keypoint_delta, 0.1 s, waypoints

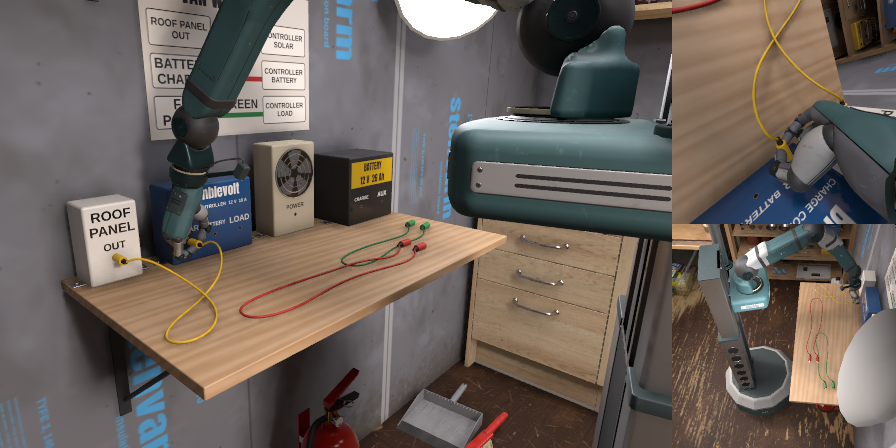R -261 284 846, 6 77 64, -48 58 -65, 3, tips 17 33 107, 19 58 109, 6 46 62. Base. Camera 322, 0 27 96, 100 -1 0

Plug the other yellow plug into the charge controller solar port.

R497499504497503496500497502t501509496i501490495m500500500 B500500499
